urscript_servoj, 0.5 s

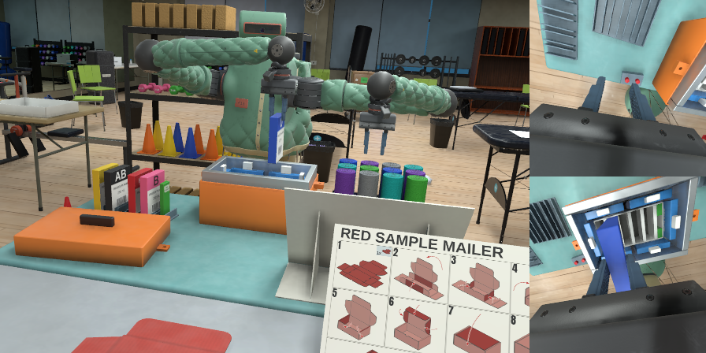R joints 104 1 -86 90 104 -94 83, 638 291 362, 0 0 -100, 12 -99 0, 28. L joints 86 91 -75 118 95 -99 34, 561 601 271, 0 0 -100, 13 -99 0, 40. Torso joints 579. Camera 2078 763 586, -91 -32 -27, -34 94 5
servoj([1.8208, 0.0148, -1.4951, 1.5695, 1.8182, -1.6454, 1.4564]) # right
rq_move(191) # right
servoj([1.5057, 1.5909, -1.3158, 2.0547, 1.6494, -1.7325, 0.6007]) # left
rq_move(161) # left
set_torso([0.579])

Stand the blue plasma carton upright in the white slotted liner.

servoj([1.7538, -0.0730, -1.5576, 1.5429, 1.7492, -1.5642, 1.4834]) # right
rq_move(254) # right
servoj([1.5058, 1.5891, -1.3158, 2.0559, 1.6482, -1.7328, 0.6035]) # left
